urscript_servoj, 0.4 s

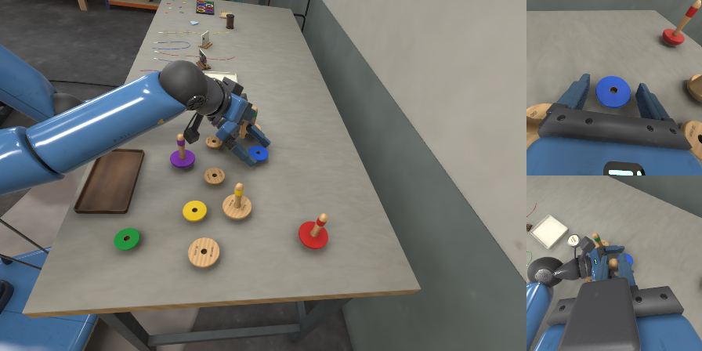R joints -39 57 49 19 -58 -24, 665 341 181, 40 68 -61, 87 -50 1, 18. L joints 27 25 75 49 -59 122, 713 380 26, 83 -30 -47, -34 -94 0, 83. Torso joints 582. Camera 705 -186 558, 4 67 -74, 99 9 14
servoj([-0.6841, 1.0018, 0.8547, 0.3352, -1.0037, -0.4189]) # right
rq_move(206) # right
servoj([0.4770, 0.4318, 1.3070, 0.8566, -1.0368, 2.1364]) # left
rq_move(30) # left
set_torso([0.582])

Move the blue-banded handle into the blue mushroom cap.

rq_move(254) # right
servoj([0.4747, 0.4268, 1.3148, 0.8493, -1.0314, 2.1471]) # left
rq_move(138) # left
